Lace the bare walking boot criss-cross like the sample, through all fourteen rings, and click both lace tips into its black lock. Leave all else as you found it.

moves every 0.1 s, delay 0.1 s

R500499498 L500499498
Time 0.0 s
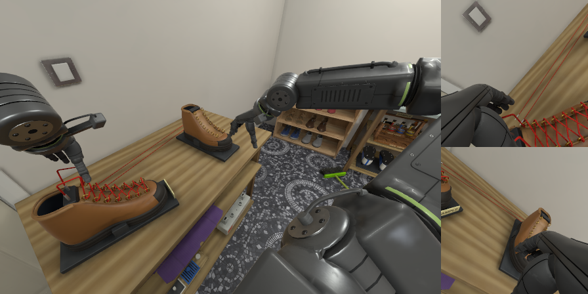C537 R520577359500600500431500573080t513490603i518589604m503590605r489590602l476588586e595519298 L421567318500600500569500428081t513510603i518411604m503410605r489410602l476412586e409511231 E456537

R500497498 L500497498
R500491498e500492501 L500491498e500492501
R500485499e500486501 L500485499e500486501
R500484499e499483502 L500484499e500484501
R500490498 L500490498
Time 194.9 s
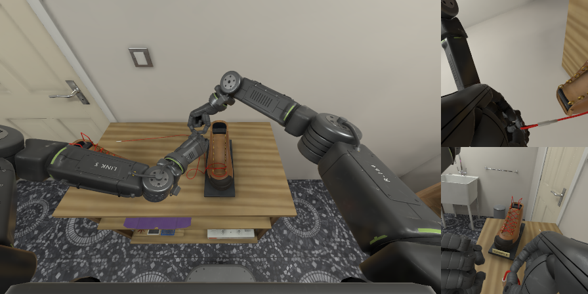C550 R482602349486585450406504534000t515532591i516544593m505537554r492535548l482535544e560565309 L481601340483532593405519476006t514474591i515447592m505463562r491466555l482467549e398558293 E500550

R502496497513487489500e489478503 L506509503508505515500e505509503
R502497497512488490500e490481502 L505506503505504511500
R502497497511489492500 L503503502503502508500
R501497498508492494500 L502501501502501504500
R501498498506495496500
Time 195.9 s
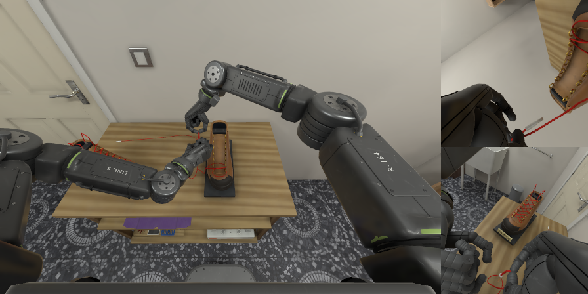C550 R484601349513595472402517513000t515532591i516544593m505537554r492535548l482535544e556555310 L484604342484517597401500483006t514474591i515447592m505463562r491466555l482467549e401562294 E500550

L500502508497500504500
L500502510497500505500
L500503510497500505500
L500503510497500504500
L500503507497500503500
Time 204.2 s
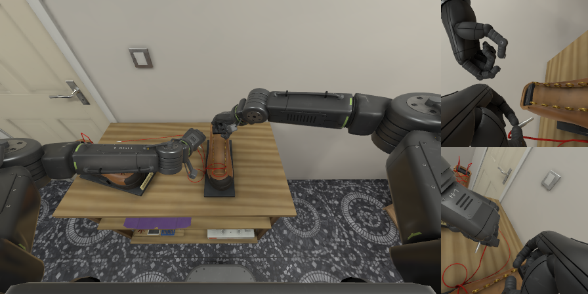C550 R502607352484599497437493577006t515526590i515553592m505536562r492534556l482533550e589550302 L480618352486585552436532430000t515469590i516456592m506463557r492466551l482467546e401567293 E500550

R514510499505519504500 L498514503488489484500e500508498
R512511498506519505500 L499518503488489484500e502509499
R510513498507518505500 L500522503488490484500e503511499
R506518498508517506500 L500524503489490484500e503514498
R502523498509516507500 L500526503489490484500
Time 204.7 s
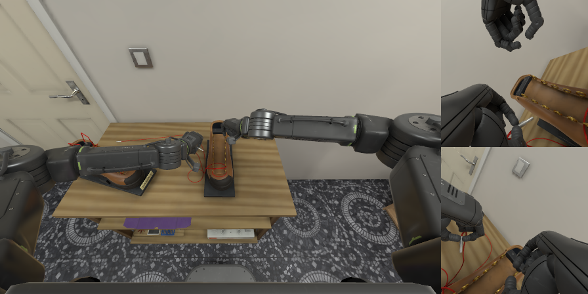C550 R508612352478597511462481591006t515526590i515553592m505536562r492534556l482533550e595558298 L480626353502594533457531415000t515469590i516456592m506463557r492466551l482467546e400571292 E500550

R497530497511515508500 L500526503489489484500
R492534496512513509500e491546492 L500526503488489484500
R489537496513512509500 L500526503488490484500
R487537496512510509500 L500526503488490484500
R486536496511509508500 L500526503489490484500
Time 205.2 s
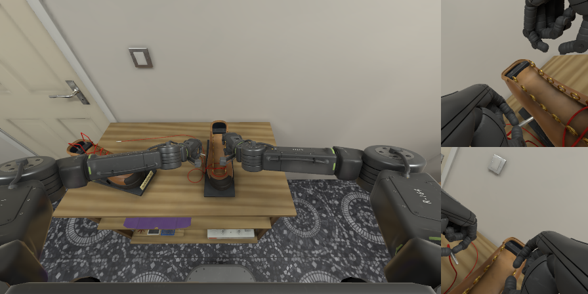C550 R505626352471590532486463592006t515526590i515553592m505536562r492534556l482533550e593577294 L480638354522596517478522405000t515469590i516456592m506463557r492466551l482467546e402578290 E500550

R487534498509507506500 L501526503490490485500
R489530501507505504500e480528493 L504523503492492487500
R491526503505503503500e482519496 L508519502493494490500
R493521503 L511514502496496494500
R494516503 L512510501
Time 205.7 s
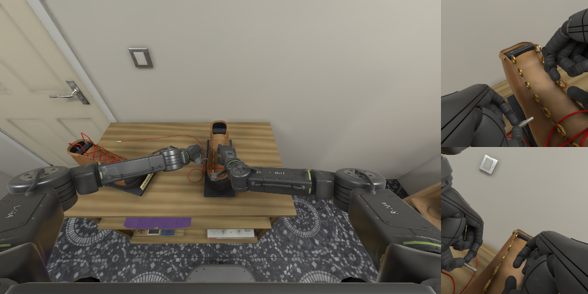C550 R500641353467583545497452588006t515526590i515553592m505536562r492534556l482533550e585593290 L483649356539592507494510401000t515469590i516456592m506463557r492466551l482467546e405585289 E500550

R496511503 L511505501
R497506502 L508503500500500500500
R499503501
hold
hold
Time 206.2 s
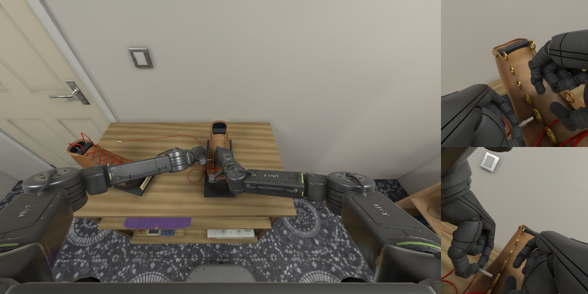C550 R498645355467583545497452587006t515526590i515553592m505536562r492534556l482533550e581596290 L486651356540591507495509401000t515469590i516456592m506463557r492466551l482467546e409588290 E500550

hold
hold
hold
R499499499
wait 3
R500501499500501500500 L502499500
R499503500 L503499500
R499505501500501500500 L505499501
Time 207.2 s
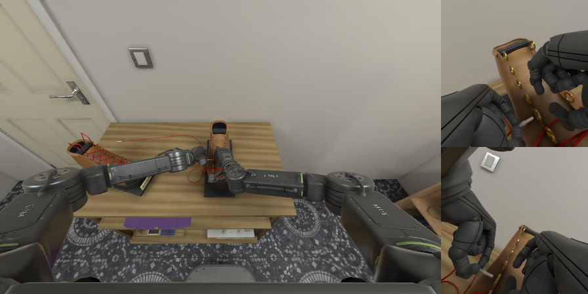C550 R498645355467583545498452588006t515526590i515553592m505536562r492534556l482533550e580596290 L486651356540591507495509401000t515469590i516456592m506463557r492466551l482467546e409588290 E500550

R499506501500501500500 L506499500
R499507502500502500500 L508499500
R499507501 L509498499e507499506
R499506501500502500500 L509498498
R498506501 L509498498
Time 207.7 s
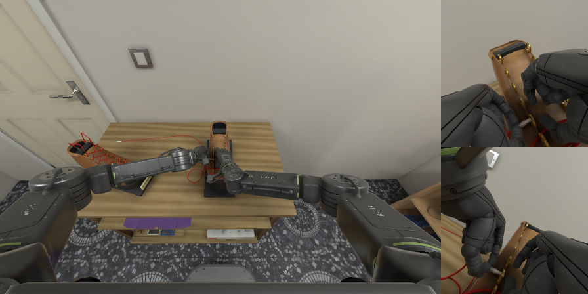C550 R497648356468583545499452588006t515526590i515553592m505536562r492534556l482533550e578598290 L489651357541591507495509401000t515469590i516456592m506463557r492466551l482467546e411588291 E500550

R498505501 L507498498
L505498499
L503499499
hold
hold
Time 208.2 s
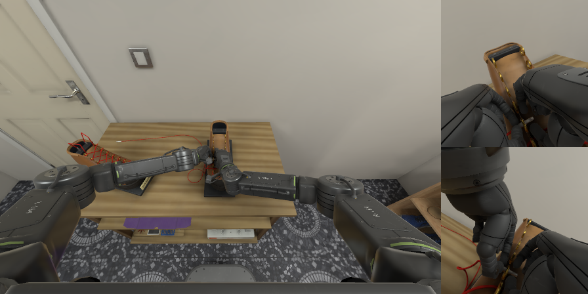C550 R496650357469583546500452588006t515526590i515553592m505536562r492534556l482533550e576599289 L492650357540591507495509401000t515469590i516456592m506463557r492466551l482467546e412588292 E500550

hold
hold
hold
hold
hold
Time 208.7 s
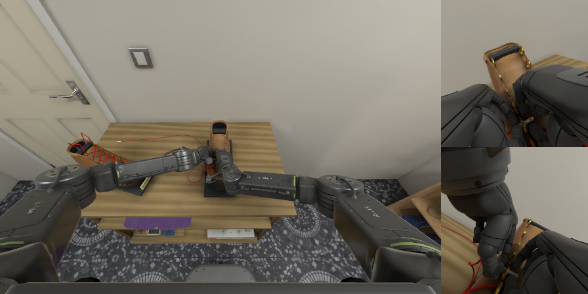C550 R496650357469583546500452588006t515526590i515553592m505536562r492534556l482533550e576599289 L492650357540591507495509401000t515469590i516456592m506463557r492466551l482467546e413588292 E500550

hold
Rt500502500i500497500
Rt500504500i501495500
Rt500504500i501495500
Rt500503500i501495500
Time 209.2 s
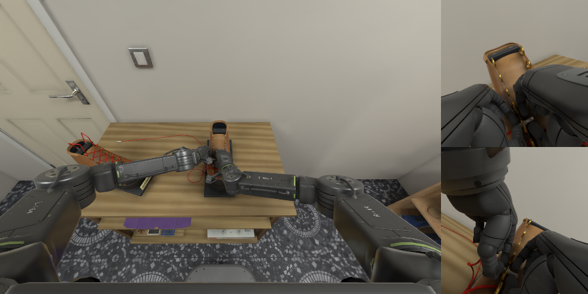C550 R496650357469583546500452588001t515529590i515549592m505536562r492534556l482533550e576599289 L492650357540591507495509401000t515469590i516456592m506463557r492466551l482467546e413588292 E500550

Rt500502500i500495500
Rt500503500i500495499
Rt500503500
Rt500499500i500499500
Rt500502498i500497498m500500499r500500499
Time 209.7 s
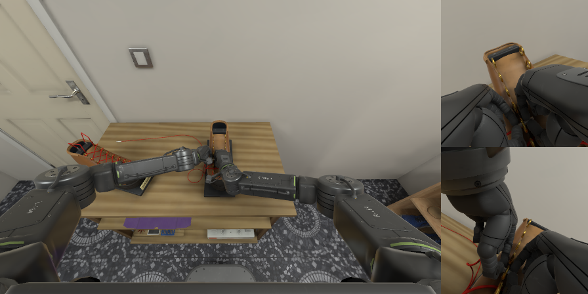C550 R496650357469583546500452588000t515532591i516544592m505536562r492534556l482533550e576599289 L492650357540591507495509401000t515469590i516456592m506463557r492466551l482467546e413588292 E500550

Rt501503497i501495497m500500497r500500497l501500498
hold
Rt500504498m500500497
Rt500503499i501497498m500500497r500500498l500500498
Rt500502500r500500498
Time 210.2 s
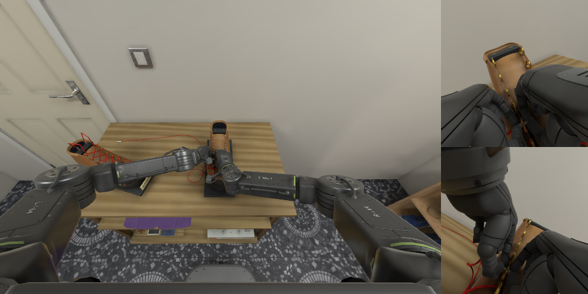C550 R496650357469583546500452588000t515531590i516544592m506536559r492534553l482533548e576599289 L492650357540591507495509401000t515469590i516456592m506463557r492466551l482467546e413588292 E500550

Rr500501498l500501499
hold
Rt500502499
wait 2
Li500501499
Lt500499500i500501500
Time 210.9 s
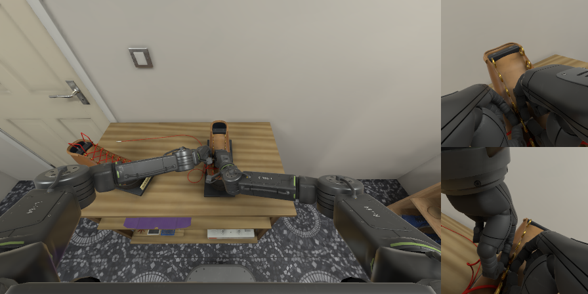C550 R496650357469583546500452588000t515531590i516544592m506536557r492535551l482534546e576599289 L492650357540591507495509401000t515470591i516456592m506463557r492466551l482467546e413588292 E500550

Lt500501500i500499500
Lt500502500
Lt500502500i500497500
Lt500503500
Lt500505500i499493500m500500501r500500501l500500501
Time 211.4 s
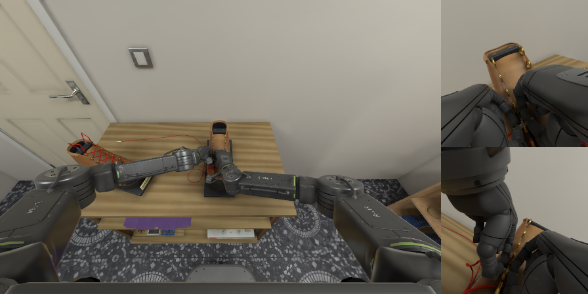C550 R496650357469583546500452588000t514531590i516544592m506536557r492535551l482534546e576599289 L492650357540591507495509401000t515472591i516454592m506463557r492466551l482467546e413588292 E500550

Li499494500m500500503r500500502
Lm500500504l500500503
Lm500500504r500500502l501501502
Lt500498500i500498500m500500502r500500502l501501502
Lm500500502l500500501
Li499498500r500500501l500500501
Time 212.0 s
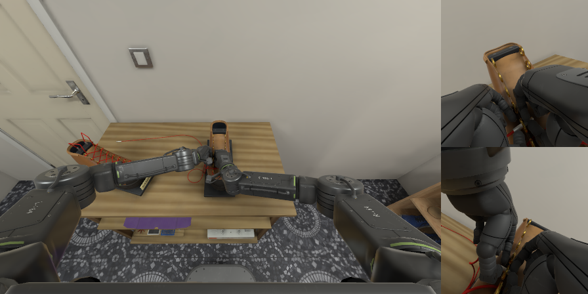C550 R496650357469583546500452588000t514531590i516544592m506536557r492535551l482534546e576599289 L492650357540591507495510401007t514476591i515448592m506463561r492466554l482468549e413588292 E500550

Li499498500r500500501
Li499498500
hold
R501500499 L500499499i499498501
R503499499501501499500 L498497499
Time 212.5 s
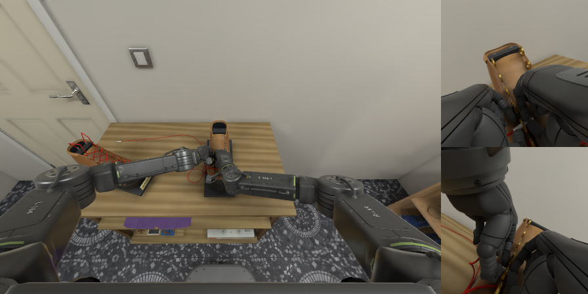C550 R496650357469583546500452588000t514531590i516544592m506536557r492535551l482534546e576599290 L492650357540591507495510401006t515474591i515448591m506463563r492466555l482468550e412588292 E500550

R505499499501502497500 L496494499499500500500i499498501
R508497499501503496500t502503499i500498499 L494490500497500500500
R510497499500503496500e503495503 L492488500493500500500i500501500
R511496499500502497500 L491487502489500500500
R510497499 L491487503486500500500
